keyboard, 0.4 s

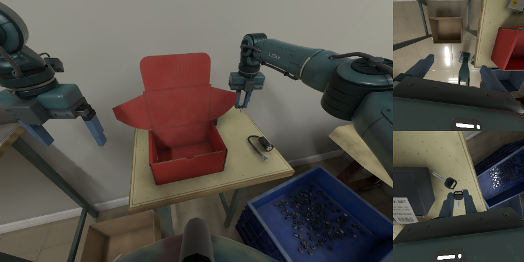R 174 324 526, 0 100 0, 100 0 4, 23. L -271 241 246, 0 100 0, 100 0 0, 110. Base. Head 0 41. Camera 399, 0 66 75, 100 0 0

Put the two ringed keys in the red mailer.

R> d22 r16 s35 x23
